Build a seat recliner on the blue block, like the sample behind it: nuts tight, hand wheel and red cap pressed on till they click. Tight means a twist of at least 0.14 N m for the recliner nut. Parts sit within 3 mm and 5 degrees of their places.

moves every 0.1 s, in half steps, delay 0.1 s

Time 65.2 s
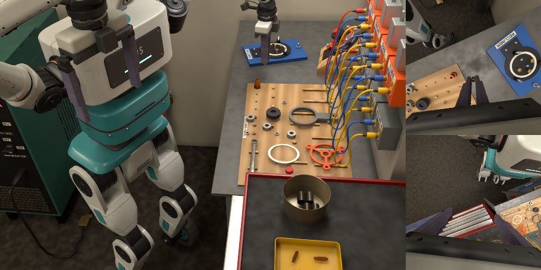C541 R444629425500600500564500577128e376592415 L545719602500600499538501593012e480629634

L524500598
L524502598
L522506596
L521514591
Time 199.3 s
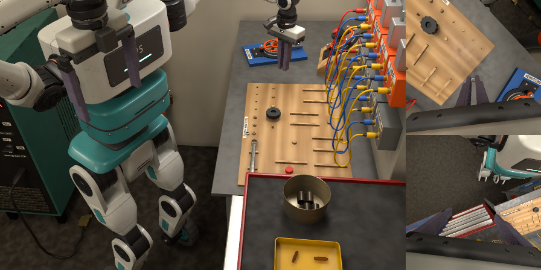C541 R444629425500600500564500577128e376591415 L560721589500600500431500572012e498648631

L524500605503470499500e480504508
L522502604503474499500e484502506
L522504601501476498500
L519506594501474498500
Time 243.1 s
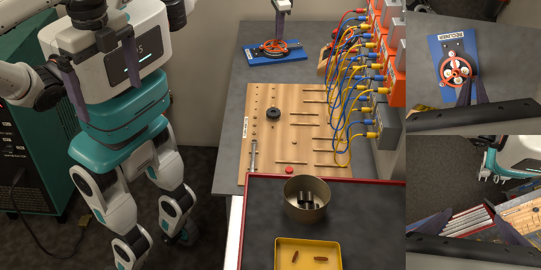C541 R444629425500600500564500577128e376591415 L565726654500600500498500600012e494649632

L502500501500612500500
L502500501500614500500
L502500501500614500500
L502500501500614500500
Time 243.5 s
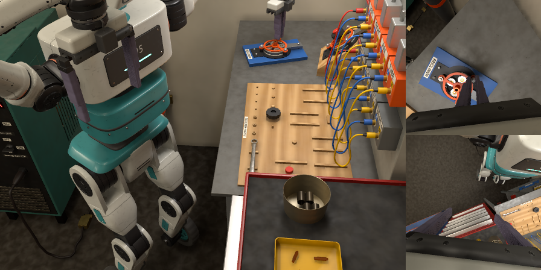C541 R444629425500600500564500577128e376591415 L565726654499600500575500566012e494649632

L502500501500614500500
L502500501500612500500e496506499
L502500501500612500500
L502500501498614499500
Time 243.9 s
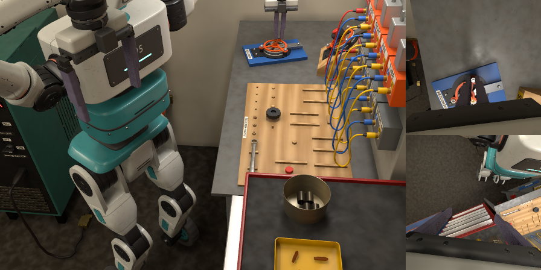C541 R444629425500600500564500577128e376590415 L565726654499600500599501485012e494650632

L502500501498614499500
L502500501500610500500
L502500501500574500500
L502500501500528500500
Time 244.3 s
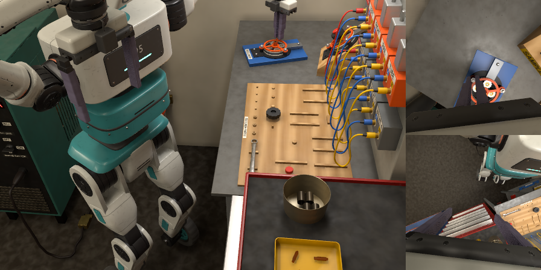C541 R444629425500600500564500577128e376590415 L565727654499600500553500415012e494649632

hold
hold
L502500501501500498510
L502500501501500498509
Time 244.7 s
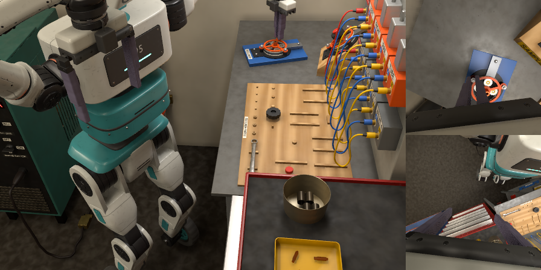C541 R444629425500600500564500577128e376590415 L565727654499600500551500414012e494649632

L502500501500498500500
hold
hold
hold
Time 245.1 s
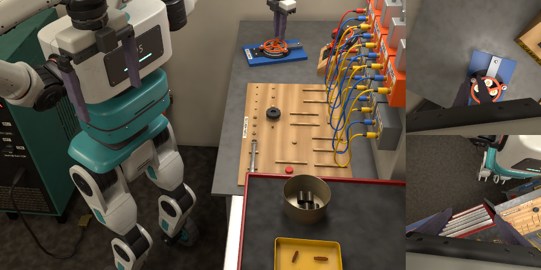C541 R444629425500600500564500577128e376590415 L565727654499600500551500414021e494649632

L500500500500482500500
L498500499500436500500
L497500501500400500500e494506501
L497500501501388498500
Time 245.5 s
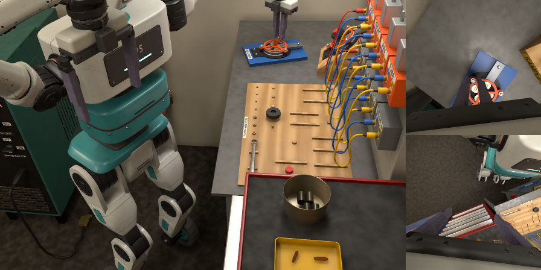C541 R444629425500600500564500577128e376590415 L565727654500600500576500435021e494649632

L500500500501388498500
L500500500500388500500
L500500500500386500500
L500500500500386500500
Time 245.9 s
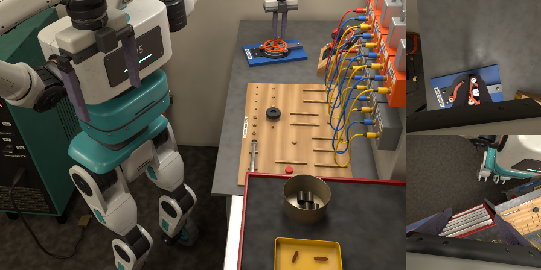C541 R444629425500600500564500577128e376591415 L565727654500600501596500527021e493649632

L500500500500386500500e501504498
L500500500500388500500
L501502498500388500500
L498502499500386500500
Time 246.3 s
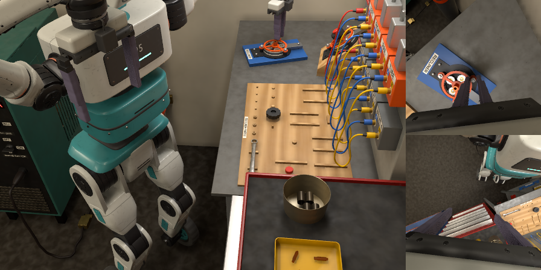C541 R444629425500600500564500577128e376590414 L565727654500600500551500586021e493650632

L500500500500386500500
L500498500500386500500e503504499
L500500500500388500500
L500500500500388500500
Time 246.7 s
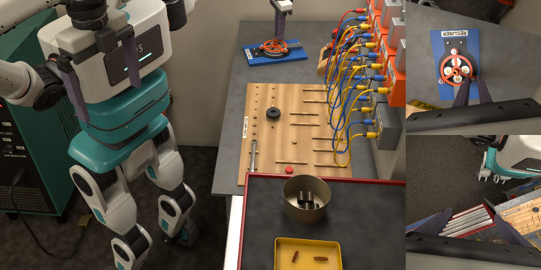C541 R444629425500600500564500577128e376590414 L565727654500600500457499590021e494650632

L500500500500386500500
L500500500501386498500
L500500500501386498500
L500500500500388500500e498504499
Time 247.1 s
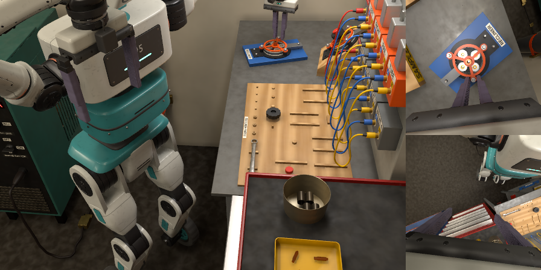C541 R444629425500600500564500577128e376590414 L565727654500600501403500525021e494648632

L500500500500388500500
L500500500500386500500
L500500500501386498500
L500500500501386498500
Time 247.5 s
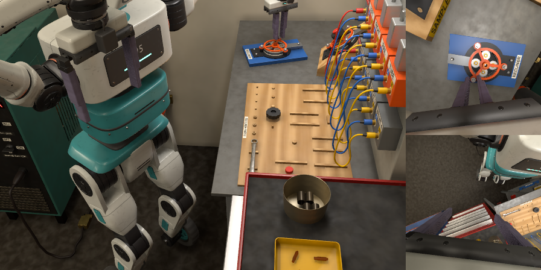C541 R444629425500600500564500577128e376590415 L565727654499600501419500442021e494649632

L500500500498406499479
L500500500498450499500
Le497506501
hold
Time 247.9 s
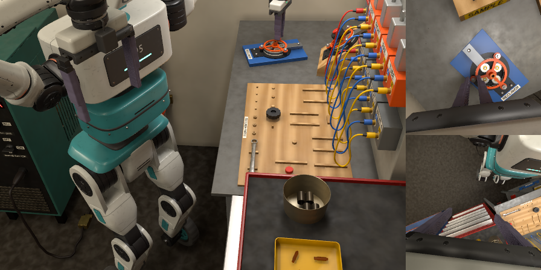C541 R444629425500600500564500577128e376590415 L565727654500600500452500413021e494648632

hold
hold
L500500500502518501500
L500500500500562500500
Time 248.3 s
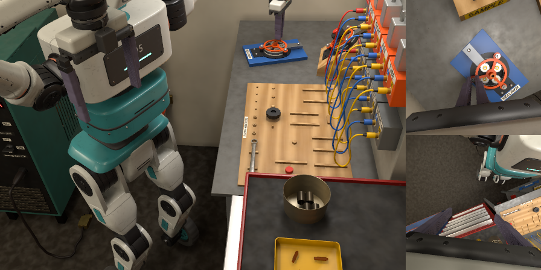C541 R444629425500600500564500577128e376590414 L565727654500600500450500414012e494649632

L500500500500600500500
L500500500500612500500
L500500500500612500500
L500500500500612500500e502506501
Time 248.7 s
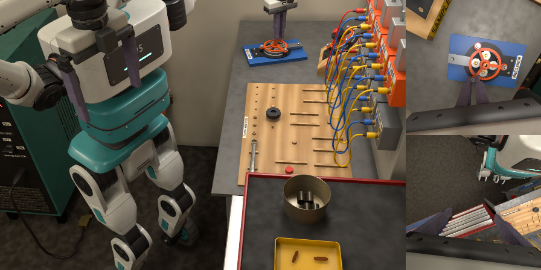C541 R444629425500600500564500577128e376590414 L565727654500600500402500480012e494648632

L500500500500614500500
L500500500500614500500
L500500500500612500500
L500500500501612503500
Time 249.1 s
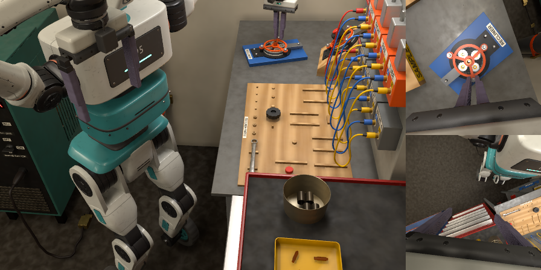C541 R444629425500600500563500577128e376591415 L565727654500600500422500562012e493649632

L500500500502614501500
L500500500500614500500e503506499
L500500500500614500500
L500500500500614500500
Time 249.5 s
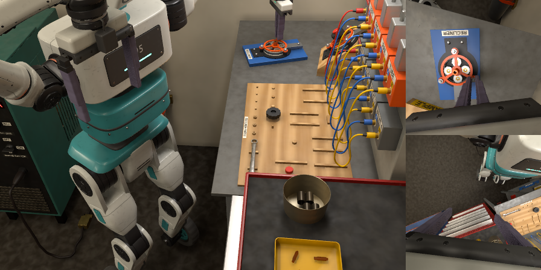C541 R444628425500600500564500577128e376590415 L565727654500600500487500599012e494649632

L500500500500612500500
L500500500500612500500
L501500503500614500500e503506499
L501500503500614500500
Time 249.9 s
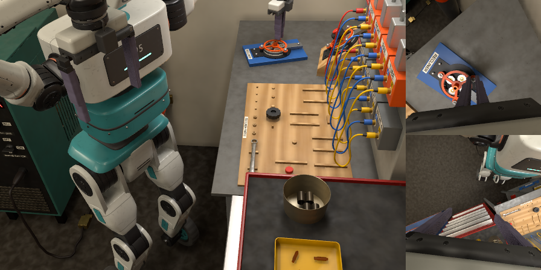C541 R444629425500600500564500577128e376590414 L565727654500600500575500566012e494650632

L502500501500612500500
L502500501500612500500
L502500501500614500500
L502500501500614500500
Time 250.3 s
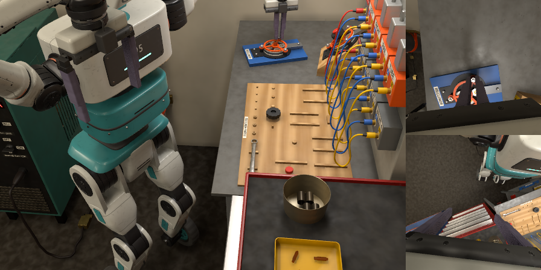C541 R444629425500600500564500577128e376590414 L565727654499600500600501496012e494650632

L503500502500614500500e501506498
L503500502500614500500
L503500502501594498500
L503500502501550498500
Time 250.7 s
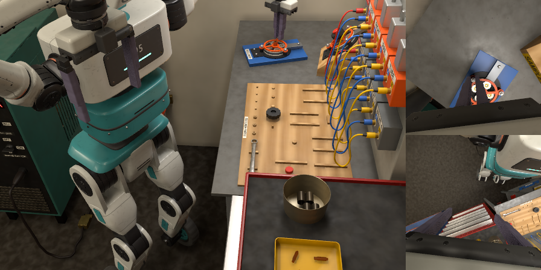C541 R444629425500600500564500577128e376590414 L565727654499600500562501422012e494650632

hold
hold
L503500502501500498510
L503500502501500498509
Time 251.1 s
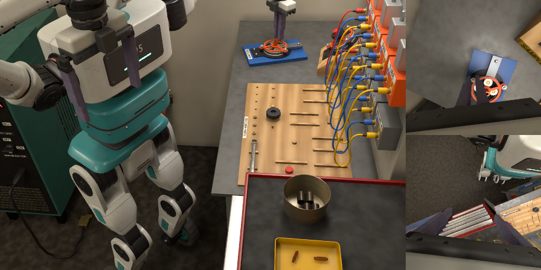C541 R444629425500600500564500577128e376590414 L565727654499600500551501414012e494650632

hold
hold
L502500501500494500500
L498500499500460500500
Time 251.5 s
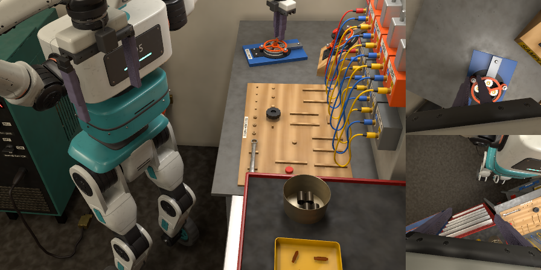C541 R444629425500600500564500577128e376590414 L565727654500600501552501415021e494650632

L497500498500416500500
L498500499500392500500
L500500500501386498500
L500500500501386498500e499506502
